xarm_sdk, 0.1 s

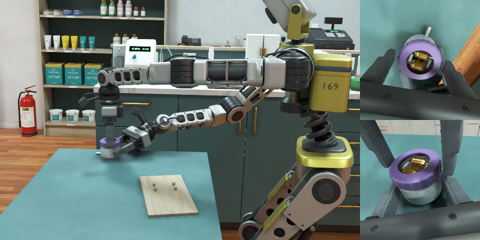R 612 161 24, 61 73 -31, 76 -64 -1, 64. L 618 167 64, 0 0 -100, 39 -92 0, 79. Base. Camera 55 1449 493, 24 -94 -25, -97 -25 3
right.set_servo_cartesian([612.5, 160.6, 24.2, -179.1, -72.0, 49.0])
right.set_gripper_position(494)
left.set_servo_cartesian([618.0, 166.7, 64.3, -179.9, 0.0, 22.9])
left.set_gripper_position(611)
base.move(0.0, 0.0, 0.0)

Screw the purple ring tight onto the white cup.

right.set_servo_cartesian([612.4, 160.5, 24.2, -179.1, -72.0, 48.9])
right.set_gripper_position(417)
left.set_servo_cartesian([617.9, 166.4, 64.3, -179.9, 0.0, 51.7])
